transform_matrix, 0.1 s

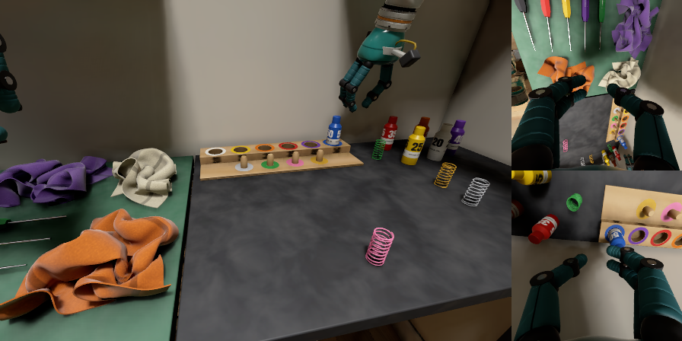R 644 -382 123, 26 2 -96, -9 100 0, 28, tips 0 -23 145, 12 22 146, -12 22 146. L 445 160 182, 34 -2 -94, 94 -6 34, 30, tips 0 24 145, 12 -24 146, -12 -23 146. Base. Head -14 29. Camera 191 -22 233, 85 -22 -48, -25 -97 0
right matrix: -0.960 -0.092 0.263 0.644 -0.090 0.996 0.020 -0.382 -0.263 -0.005 -0.965 0.123; gripper: 0.028; thumb: 0.000 -0.023 0.145; index: 0.012 0.022 0.146; middle: -0.012 0.022 0.146
left matrix: 0.066 0.938 0.341 0.445 0.998 -0.062 -0.021 0.160 0.002 0.341 -0.940 0.182; gripper: 0.030; thumb: 0.000 0.024 0.145; index: 0.012 -0.024 0.146; middle: -0.012 -0.023 0.146
base: 0.000 0.000 0.000
head: -0.248 0.499

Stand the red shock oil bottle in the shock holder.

right matrix: -0.962 -0.057 0.266 0.639 -0.054 0.998 0.019 -0.422 -0.266 0.003 -0.964 0.121
left matrix: 0.066 0.938 0.341 0.445 0.998 -0.062 -0.021 0.160 0.002 0.341 -0.940 0.183; index: 0.012 -0.023 0.146
